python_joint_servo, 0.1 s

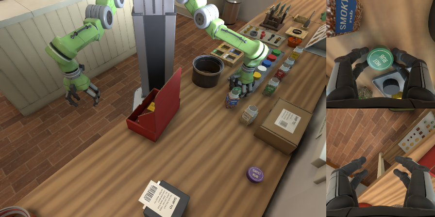R joints 12 6 63 32 44 -126 -57, 564 -298 130, 0 0 -100, 1 100 0, 65, tips 18 -40 146, 18 40 146, -18 40 146, -18 -41 147. L joints 38 -15 66 37 35 -107 15, 411 451 16, 0 -1 -100, -95 -32 0, 53, tips 18 34 147, 18 -35 147, -18 -35 147, -18 35 147. Torso joints 738. Base. Camera 1111 29 727, -64 1 -77, 2 100 0
right.servo_j([0.205, 0.099, 1.100, 0.563, 0.775, -2.199, -0.994])
right.gripper.move(0.065)
right.move_thumb(0.018, -0.040, 0.146)
right.move_index(0.018, 0.040, 0.146)
right.move_middle(-0.018, 0.040, 0.146)
right.move_ring(-0.018, -0.041, 0.147)
left.servo_j([0.662, -0.254, 1.144, 0.651, 0.607, -1.871, 0.257])
left.gripper.move(0.053)
left.move_thumb(0.018, 0.034, 0.147)
left.move_index(0.018, -0.035, 0.147)
left.move_middle(-0.018, -0.035, 0.147)
left.move_ring(-0.018, 0.035, 0.147)
torso.move(0.738)
base.move(0.000, 0.000, 0.000)

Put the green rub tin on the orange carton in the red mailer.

right.servo_j([0.205, 0.097, 1.102, 0.564, 0.776, -2.199, -0.994])
right.gripper.move(0.066)
right.move_thumb(0.018, -0.041, 0.146)
right.move_index(0.018, 0.041, 0.146)
right.move_middle(-0.018, 0.041, 0.146)
left.servo_j([0.663, -0.256, 1.144, 0.654, 0.606, -1.868, 0.255])
left.gripper.move(0.044)
left.move_thumb(0.018, 0.029, 0.147)
left.move_index(0.018, -0.030, 0.147)
left.move_middle(-0.018, -0.030, 0.147)
left.move_ring(-0.018, 0.030, 0.147)
